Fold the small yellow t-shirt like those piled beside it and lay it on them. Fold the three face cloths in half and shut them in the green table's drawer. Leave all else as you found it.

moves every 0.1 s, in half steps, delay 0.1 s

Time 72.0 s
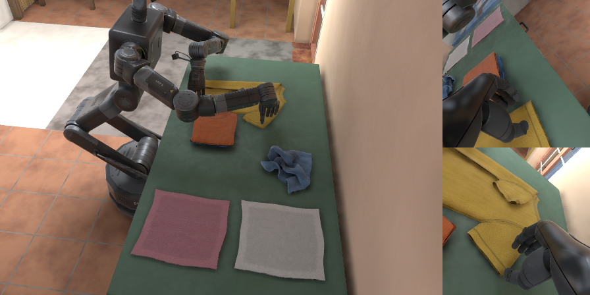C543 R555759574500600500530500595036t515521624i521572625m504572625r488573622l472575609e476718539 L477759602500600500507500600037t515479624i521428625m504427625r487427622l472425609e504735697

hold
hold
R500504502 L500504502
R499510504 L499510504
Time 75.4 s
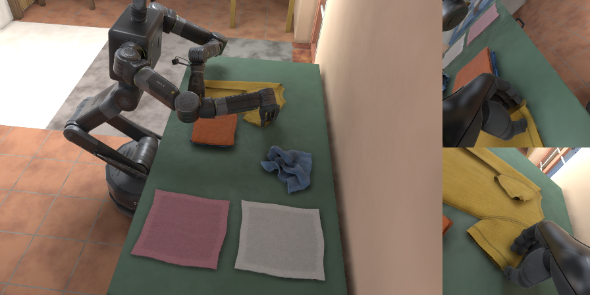C543 R556765576500600501530499595024t515526624i521565626m504565625r488567622l472568609e476722541 L477765604501600500508500600025t514474625i521434625m504434625r487434622l472432609e502739699

R500506508t500504500i500493499m500495500r500495500l501495500 L500504508t500494500i500505500m500505500r500505500l500505500
R500506508t500505500i500493500m500495500r500495500l500495500 L500504508i500505500m500505500r500505500l500505500
R500506508t500505500i500495500m500495500r500495500l500496500 L498504510t500495500i500505500m500505500r500505500l500504500
R500506508t500505500i500494500m500495500r500494500l500495500 L498504510t500494500i500505500m500505500r500506500l500505500
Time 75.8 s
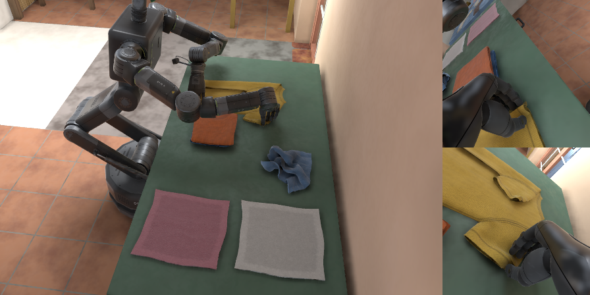C543 R556765578500600501530499595013t515530625i521557626m504559625r488560622l472562609e477722542 L477765605501600500508500600013t515468625i521440626m504440625r487440622l472438609e502739701

R500506508t500505500i500494500m500495500r500494500l500495500 L500504508t501494500i500506500m500505500r500506500l500505500
R500506508t500506500i500494500m500495500r500494500l500495500 L500504508t501494500i500506500m500505500r500506500l500505500
R500506508t500506500i500494499m500495500r500494500l500495500 L500504508t501494500i500506500m500506500r500506500l500505500
Rt500507500m500495500r500494500l500495500 Lt500493500i500507499m500506500r500506500l500505500
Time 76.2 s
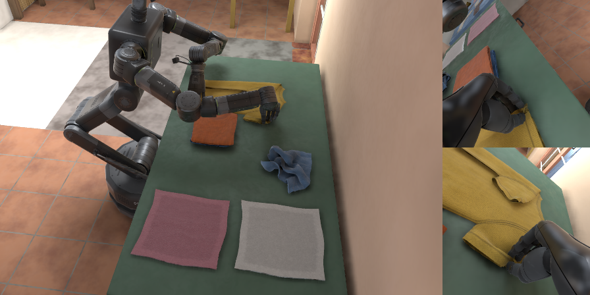C543 R556765579500600501530500595003t515534625i521551626m504553625r488553622l472556609e477722543 L477765606501600500508500600003t514463625i521445626m504445626r487447622l472444609e502739702

Rt500502499i500496499m500495500r500494500l500495500 Lt501492499i500508498m500506499r500505499l501505500
R499506504t501512497i499494498m500498499l500495500 Lt501494498i500505498m500503498l501505500
Rt503530488i498484493m501494496 Lt503476491i498514495m501508496
R498504501t506545476i497476487m501490493 Lt505460480i497522490m501512494r500501500
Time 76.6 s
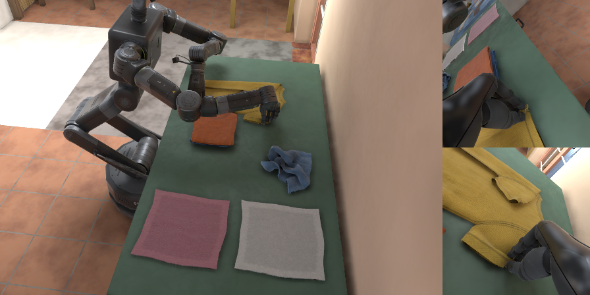C543 R557765579500600500530500595000t515535625i521549625m504549625r488547622l472550609e477722543 L477765606501600500508500600001t514463626i522448626m504447626r487452621l473450609e502739702

Rt507548471i497473485m501489493 Lt508450469i497528485m501515492
Lt508450469
hold
hold
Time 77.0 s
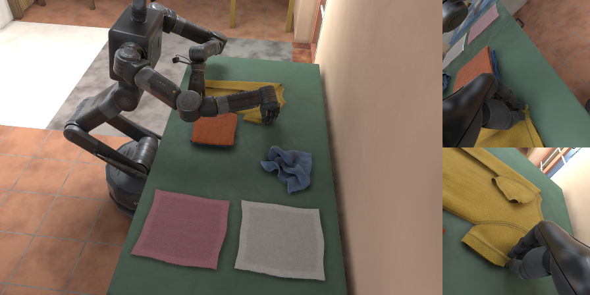C543 R557765579500600500530500595000t515537625i521550626m503547623r488547622l472548609e477722543 L477765607501600500508500600000t515462625i521448626m507448626r487453622l473451609e502739702

Rt507547471m502490495
hold
R499498506 L497502503
R499488512m502490494 L499496504
R500478518498500500500 L499490504501498502500
R502472519 L499486504
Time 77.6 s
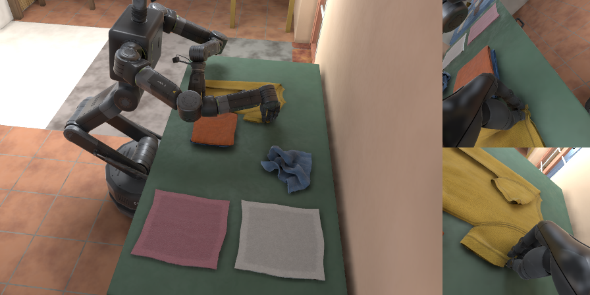C543 R557764581500600500530500596000t516538625i521551626m503546624r488547622l472548609e477722543 L477765607501600500508500600000t515462625i521448626m508448626r487453622l473451609e502739702

R501468523 L497486505
R500466527 L498486508496500501500
R500464533 L500488508
R500462533 L500488510494500501500
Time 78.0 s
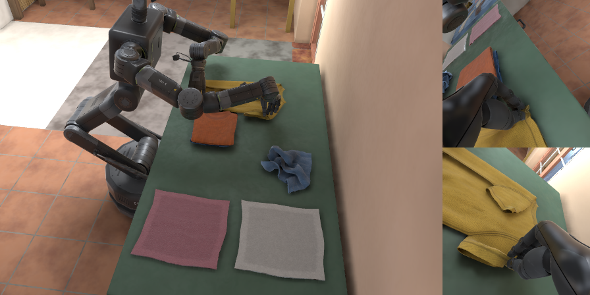C543 R557757586500600500530500595000t516538625i521551626m504546624r488547622l472548609e479719544 L477762608499600499507501600000t515462625i521448626m508448626r487453622l473451609e503738704

R500462533 L498488510
R500462533 L498488510494500501500
R501464537 L500488510494500501500
R502462542500498500500 L499488512494500501500
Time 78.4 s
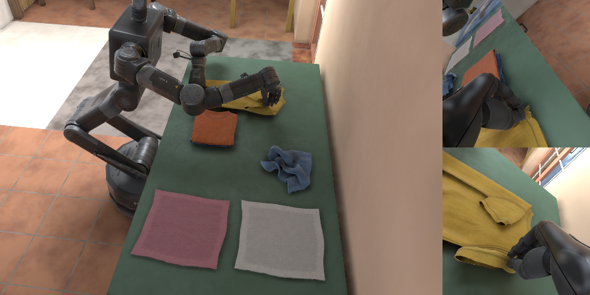C543 R558751591500600500530500595000t516538625i521551626m504546624r488547622l472548609e481716546 L477760609499600495507505600000t515462625i521448626m508448626r487453622l473451609e502738706

R501462548 L501490515494500501500
R503462548500498500500 L501490515494500501500
R502468552498496501500 L500492516492500500500
R503476554491496502500e523472541 L500494516492500500500
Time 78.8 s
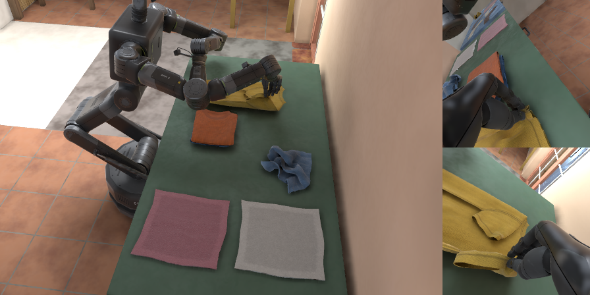C543 R558743602499600499528501596000t516538625i521551626m504546624r488546622l472548609e485712552 L478758612499599490507510599000t515462625i521448626m508448626r487453622l473451609e501739711

R503488554487496503500e524472545 L498496516489500501500
R503498548487496503500 L498498516487500501500
R500506541489496503500 L499500514487500501500
R501506539489498503500 L501500515487500501500
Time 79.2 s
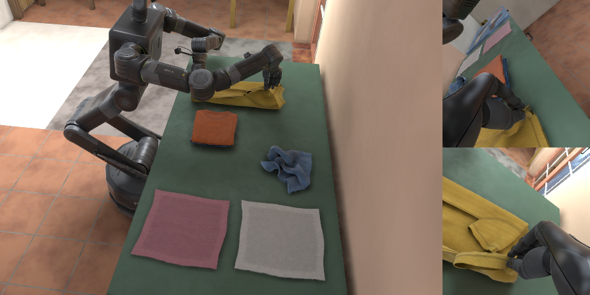C543 R559743611497600491525510596000t516538625i521551626m504546624r488547622l472548609e489708561 L478758615498598482507518598000t515461625i521447626m508448626r487453622l473451609e499742718

R501510537489498501500 L499502512489500501500
R501516537489498501500 L499502512490500500500
R502518533491498502500 L500504510490500500500
R500520533491496502500 L500504510489500501500
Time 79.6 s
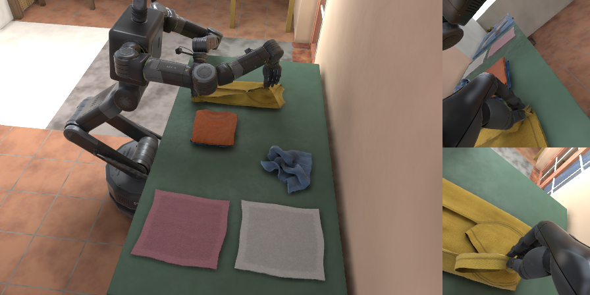C543 R560746619495598483523517596000t516538625i521551626m504546624r488547622l472548609e492707569 L478759617498597475507525596000t515461625i521447626m508448626r487453622l473451609e495744724

R500520533492496500500 L500504510489500501500
R500522535492496500500 L500504510489500501500
R500522533491498502500 L500506510490500500500
R500526533493498502500 L500506510492498500500
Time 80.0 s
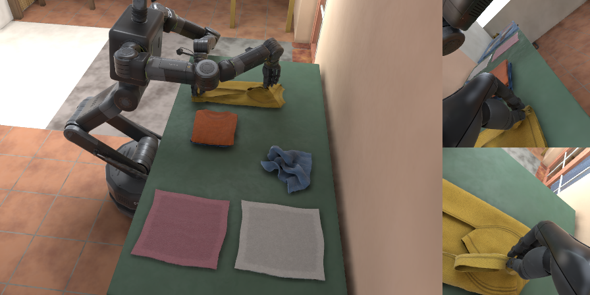C543 R560750625495597477521523595000t516538625i521551626m504546624r488546622l472548609e493707577 L478760618497595468507533594000t515461625i521447626m508447626r487453622l473451609e491747730

R500528533494498501500 L498508508492500500500
R500530533492498500500e503500546 L498508508489500501500
R499530531491498502500e502492550 L499508506489500501500
R499528531491498502500e501494554 L498508508490500500500
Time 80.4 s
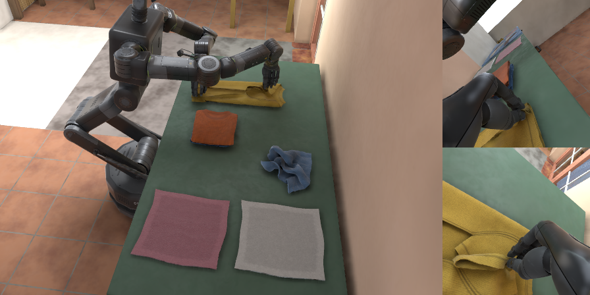C543 R561757632494596472519529594000t516538625i521551626m504546624r488547622l472548609e494707586 L479761620497592461506539592000t515461625i521447626m508447626r487453622l473451609e487749735

R500522525 L499506506492500500500
R499510512
hold
L497500497
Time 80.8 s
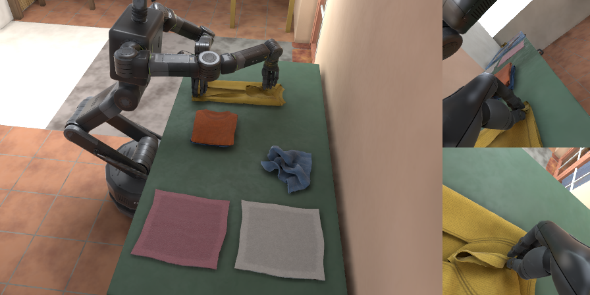C543 R561760635494595470518531593000t516538625i521551626m504546624r488547622l472548609e494708591 L479762621497591458506542590000t515461625i521447626m508447626r487453622l473451609e485749737

hold
R498498500498500500500
hold
L499498498
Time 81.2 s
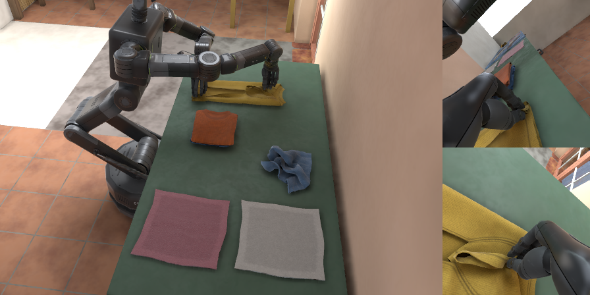C543 R561760635494595469519532593000t516538625i521551626m504546624r488547622l472548609e494708591 L478763621497591458506542590000t515461625i521447626m508447626r487453622l473451609e485750737

L497498495
hold
hold
hold
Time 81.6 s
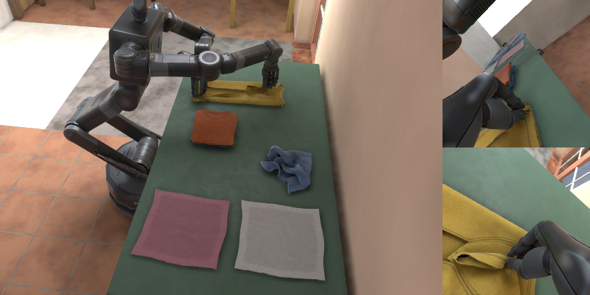C543 R561760635494595469519532593000t516538625i521551626m504546624r488547622l472548609e494707592 L478762620497591458506542590000t515461625i521447626m508447626r487453622l473451609e485750737

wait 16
R496498499504500499500 L500498502504500499500
R496500499507500498500 L499498504506500499500
R497502497509500498500 L499498506508500500500
R496504499507500498500 L499498506509500498500
R498502500507500498500 L498498508509502498500
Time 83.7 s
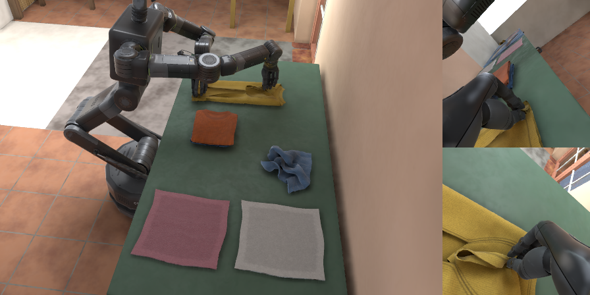C543 R561760635495596472519528594000t516538625i521551626m504546624r488547622l472548609e494709589 L479763621497592461506539592000t515461625i521447626m508447626r487453622l473451609e486749737

R498502501506500499500 L498498508506502499500
L499498506504500499500
R496500499
L499498498
